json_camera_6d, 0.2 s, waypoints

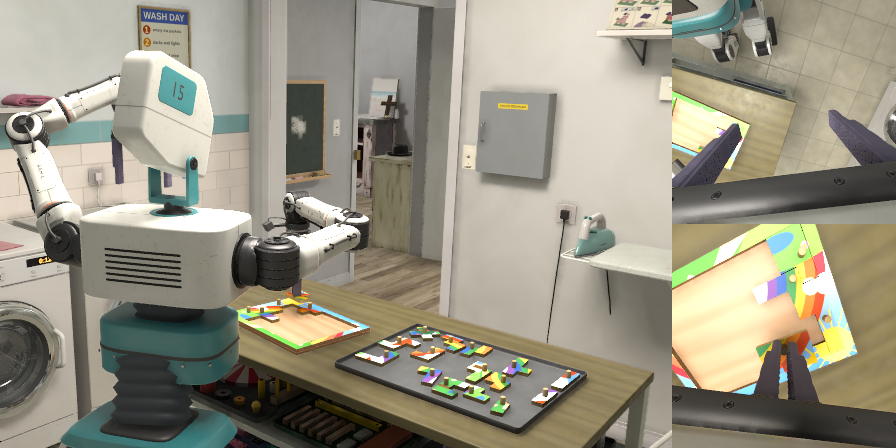R -112 191 2015, -2 98 20, -15 -21 97, 10. L -501 -112 1836, -2 98 21, -97 -8 25, 128. Base. Camera 697, 2 -98 -21
{"right": {"position": [-0.112, 0.191, 2.015], "rotation": [-0.989, 0.008, -0.147, -0.146, -0.205, 0.968], "gripper": 0.010}, "left": {"position": [-0.501, -0.112, 1.836], "rotation": [-0.256, 0.200, -0.946, -0.966, -0.075, 0.246], "gripper": 0.128}, "base": [0.000, 0.000, 0.000]}

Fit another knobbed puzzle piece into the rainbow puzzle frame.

{"right": {"position": [-0.129, 0.199, 2.031], "rotation": [-0.980, 0.023, -0.200, -0.200, -0.214, 0.956], "gripper": 0.000}, "left": {"position": [-0.500, -0.112, 1.836], "rotation": [-0.256, 0.200, -0.946, -0.966, -0.074, 0.246], "gripper": 0.128}, "base": [0.000, 0.000, 0.000]}
